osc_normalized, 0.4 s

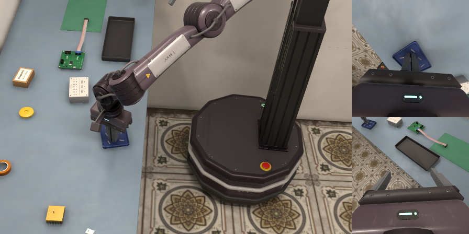R 430 -4 132, 45 60 -66, 77 -63 -4, 110. L 498 595 19, -2 -7 -100, 93 -36 0, 3. Camera 297 1601 1187, 1 -69 -72, -99 -9 7

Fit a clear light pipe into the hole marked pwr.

[0.000, 0.000, 0.000, 0.000, 0.000, 0.000, -1.00, -0.006, 0.001, 0.012, 0.000, 0.000, 0.000, 0.99]
